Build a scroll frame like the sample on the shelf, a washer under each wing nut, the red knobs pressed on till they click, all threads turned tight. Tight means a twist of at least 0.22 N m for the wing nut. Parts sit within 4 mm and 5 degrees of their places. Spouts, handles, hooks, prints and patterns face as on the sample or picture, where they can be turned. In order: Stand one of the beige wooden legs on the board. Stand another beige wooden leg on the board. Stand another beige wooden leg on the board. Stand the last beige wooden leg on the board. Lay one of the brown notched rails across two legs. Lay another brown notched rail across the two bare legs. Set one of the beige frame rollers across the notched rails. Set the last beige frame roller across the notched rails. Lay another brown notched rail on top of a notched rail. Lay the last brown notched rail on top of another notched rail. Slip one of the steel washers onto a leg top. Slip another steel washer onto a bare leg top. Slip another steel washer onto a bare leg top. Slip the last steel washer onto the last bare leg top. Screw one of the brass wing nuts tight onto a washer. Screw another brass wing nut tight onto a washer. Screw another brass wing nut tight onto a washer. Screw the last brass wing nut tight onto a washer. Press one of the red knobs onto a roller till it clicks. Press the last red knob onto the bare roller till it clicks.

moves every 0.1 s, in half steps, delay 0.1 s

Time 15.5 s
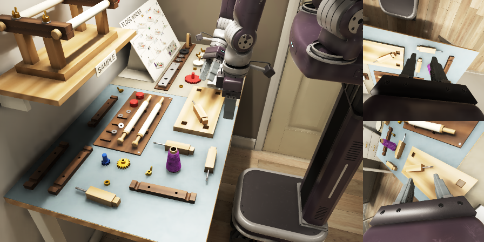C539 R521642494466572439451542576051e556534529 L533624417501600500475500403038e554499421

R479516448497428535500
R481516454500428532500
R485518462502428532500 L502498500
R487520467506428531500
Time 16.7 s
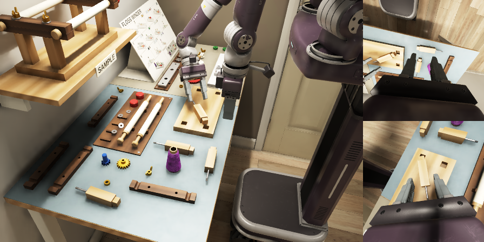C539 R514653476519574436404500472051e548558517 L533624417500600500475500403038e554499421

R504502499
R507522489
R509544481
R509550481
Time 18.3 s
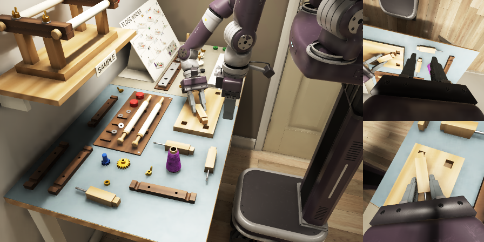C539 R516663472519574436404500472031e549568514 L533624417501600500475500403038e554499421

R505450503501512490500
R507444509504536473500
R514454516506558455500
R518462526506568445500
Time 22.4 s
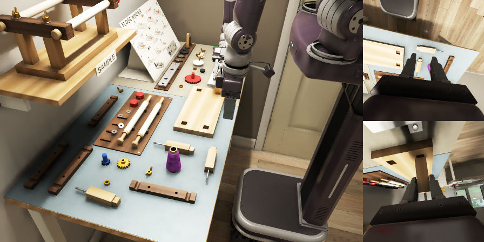C539 R538650509477566429596502471031e555543549 L533624417500600500475500403038e554499421

R502526500
R502528500
R504520499
R502514500
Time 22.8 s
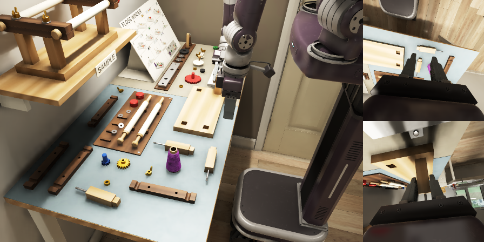C539 R538653509477566428596502471032e555546550 L534624417500600500475500403038e553499421

R502504500
R502494500502500500511
hold
R502494500
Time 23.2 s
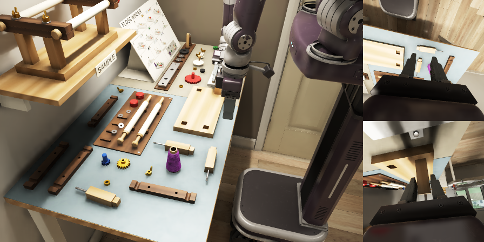C539 R537653509477567429596502471042e555546549 L533624417501600500475500403038e554499421

hold
R504494501
R508482517
R511468533
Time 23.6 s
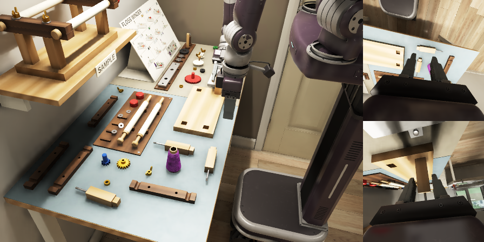C539 R538652510477567429596502471042e555545549 L533624417500600500475500403038e554499421

R514460542
R516462540
R510476525
hold
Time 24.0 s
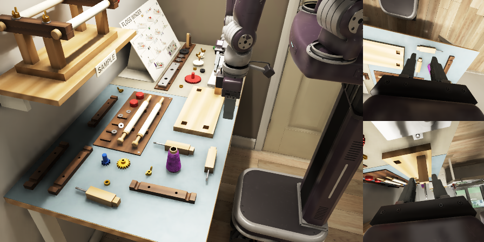C539 R541645518477567429596502470042e559538556 L533624417500600500475500403038e554499421

hold
hold
R502498500
hold
R503496506502506500500 L499508496502488498500
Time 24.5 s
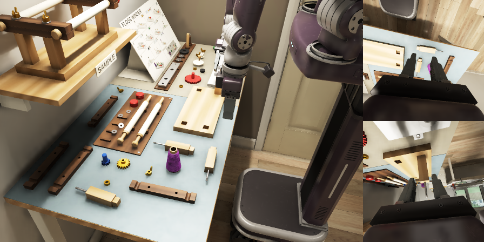C539 R540644518477567429596502471042e559537557 L533624417501600500475500403038e554499421

R506494515508520501500 L495526491503468495500
R510492529516532500500e511470509 L488540484505448491513e478522489
R515490538526538498500 L483550480505434489500
R521486548534538495500 L479556477507424489500
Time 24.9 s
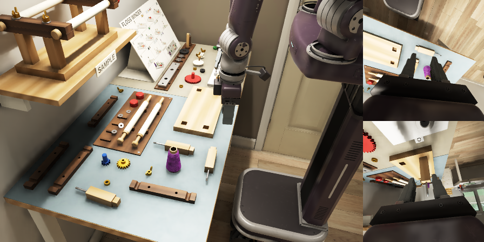C539 R541643521468571437591504459042e561534558 L532629415504600502496503400043e550504418

R526484553539536492500 L476560473507416491500
R532484556541532488500 L476564473507412491500
R535482560542530484500 L476566475507412489500
R537478565540532482500 L477564479509414489500
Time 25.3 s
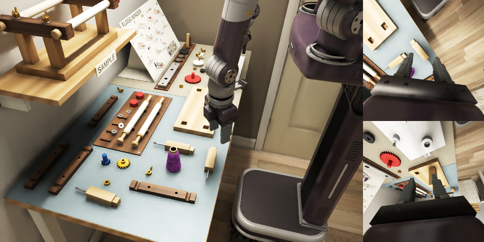C539 R546640532459585467578513439042e566523554 L527642410509599511553505415051e542518410

R540474569535534479500 L479564483509416489500
R547470576529544476500 L484558488507426489500
R554466581521558475500 L491548495507440491500
R556464581509570477500 L496532499505460495500
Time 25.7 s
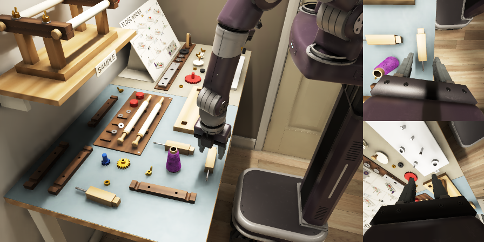C539 R555635547469595499563520424042e572511548 L522655406509597522591501460051e537533402

R553464575495576478500
R543470561490568483500e527478516 L502500502e491500495
R530480542490552489500
R522486529491538491500
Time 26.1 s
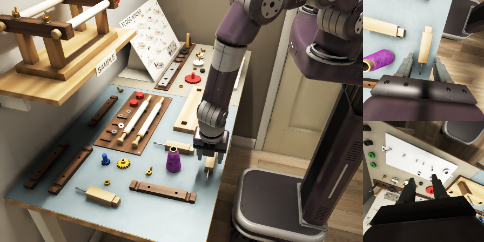C539 R566628561486599509521512403042e581503551 L521660406507596526597500476051e536537399

R520488526493532491500
R520486526493530493500
R517488524493528493500
R517492518493522495500
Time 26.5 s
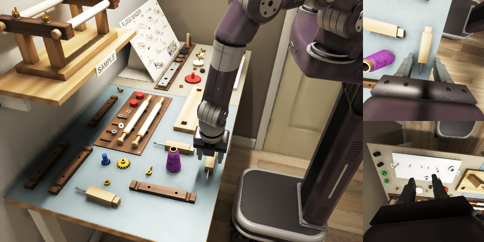C539 R569625567493600505496505400042e585500555 L521660406507596526597500476051e536537399

R514496512495520495500
R514496512497518494500
R516494514497518492500
R512494512497516494500
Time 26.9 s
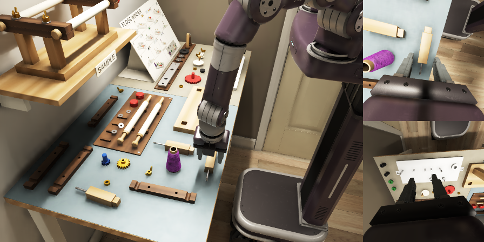C539 R572624570498600502481501402042e585499558 L521660406507596526597500476051e536537399

hold
hold
R502498500
hold
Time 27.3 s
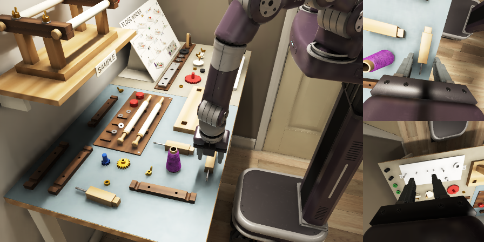C539 R573624571501600500474500403042e586499559 L521660406507596526597500476051e536537399

L502510502
L503534504
L503552506
L503552506
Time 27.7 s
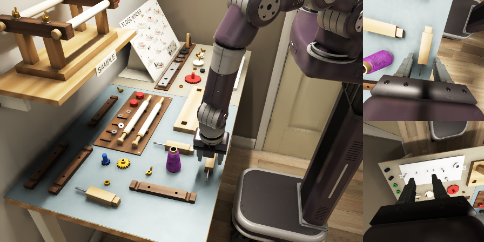C539 R573623571500600500474501403042e586499559 L521663407507596526597500476051e535540399

L503536504
L502516502
hold
hold
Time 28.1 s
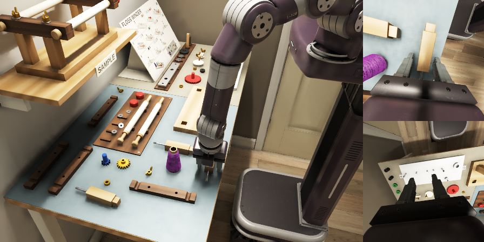C539 R573623571500600501474501403042e586499559 L522671407507596526597500476051e534548399

hold
L502498500500498500460
L502498500500498500460
L502498502500500500460
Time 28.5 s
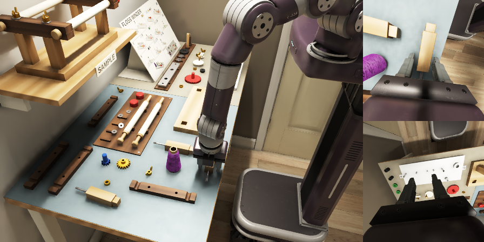C539 R573623571500600501474501403042e586499559 L522671407507596526597500477032e534548399

L502502502500500500503
hold
hold
hold
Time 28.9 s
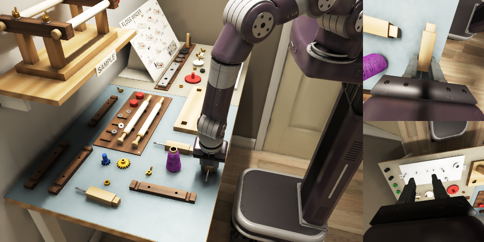C539 R573623571501600501474501403042e586499559 L522671407506596526597500477030e534547399

hold
L502498500500500500521
hold
L502496500
L502478498
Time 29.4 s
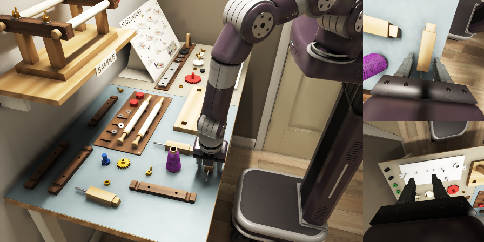C539 R573623571500600501474501403042e586499559 L522671407506596526597500477051e534547399

L501456496
L501446496
L501448496500502500500
L499466496
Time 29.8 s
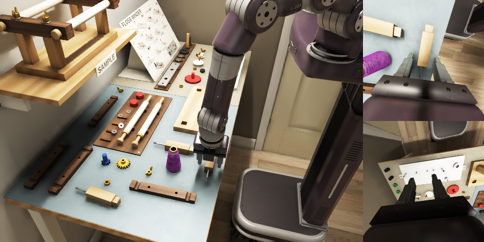C539 R573623571501600501474501403042e586499559 L521664406506596526597500477051e535541399

hold
hold
hold
L503524504
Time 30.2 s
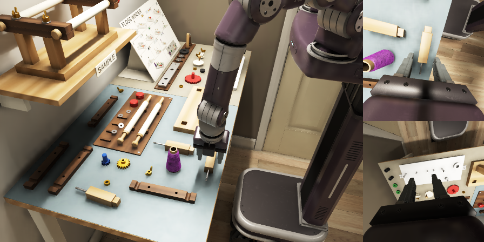C539 R573623571501600501474501403042e586499559 L521660406507596526597500476051e536537399

L503548508
L503554508
L503544506
L503526504
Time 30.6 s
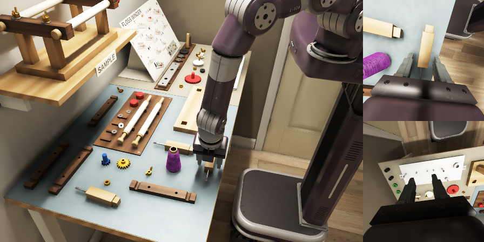C539 R573623571500600501474501403042e586499559 L521668407507596526597499476051e534544399

hold
hold
hold
hold
L502498500500500500460
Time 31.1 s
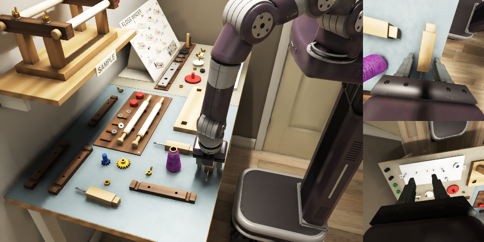C539 R573623571500600501474501403042e586499559 L522671408507596526597500476051e534548399

L502498500500500500460
L502498500500500500460
L502502502500500500473
hold
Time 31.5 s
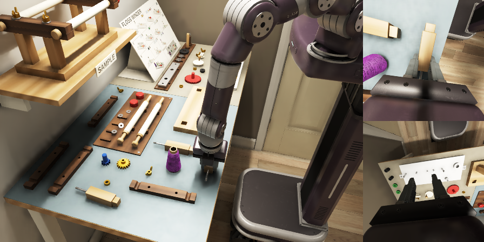C539 R574623571500600500474501403042e586499559 L522671407507596526597500476027e534547399

hold
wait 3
L502478500500502500500
L504458499498508498500
L506458497490524497500
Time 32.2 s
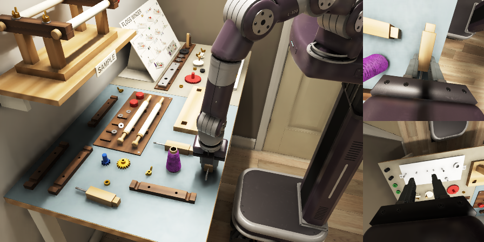C539 R573623571501600501474501403042e586499559 L521668407507597525597500475027e534546399

L506472499481540495500
L505478503479556497500
L501476508480566503500
L496474517486570516500
